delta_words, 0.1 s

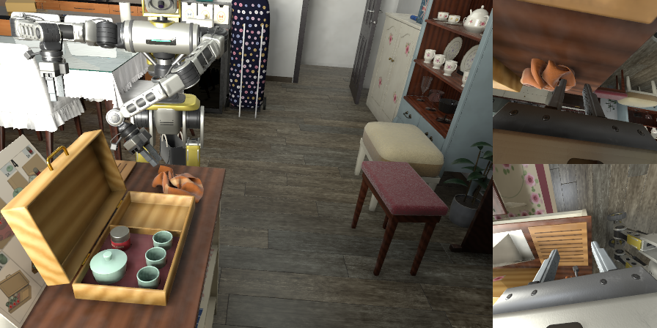R -636 455 1246, 1 99 -10, -8 10 99, 61. L -296 670 1201, 65 75 -10, 15 0 99, 32. Base. Camera 726, 3 48 87, 100 -6 0

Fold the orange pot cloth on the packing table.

R right 0 L right 13 down 15 near 2 tipaway 0 B500500500
